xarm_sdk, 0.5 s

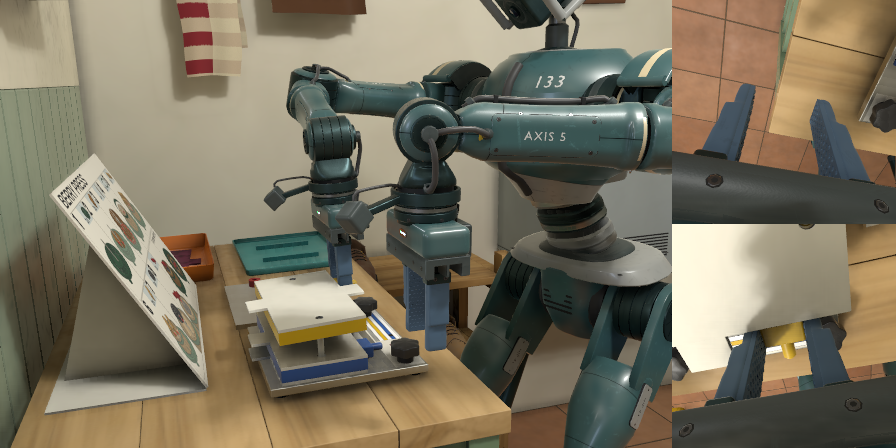R 484 -12 86, -4 2 -100, -32 -95 -1, 29. L 555 251 116, 0 -1 -100, -33 -95 1, 43. Base. Camera 977 726 381, -54 -81 -23, -83 56 -4
right.set_servo_cartesian([484.1, -12.1, 86.1, -179.4, 2.4, -18.7])
right.set_gripper_position(228)
left.set_servo_cartesian([555.5, 250.8, 116.1, 179.6, -0.4, -19.0])
left.set_gripper_position(336)
base.move(0.0, 0.0, 0.0)

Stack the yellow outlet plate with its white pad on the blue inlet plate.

right.set_servo_cartesian([484.0, -12.1, 82.1, -179.2, 2.0, -18.7])
right.set_gripper_position(0)
left.set_servo_cartesian([555.2, 250.7, 116.4, 179.6, -0.4, -19.0])
base.move(-0.1, -0.1, 0.0)
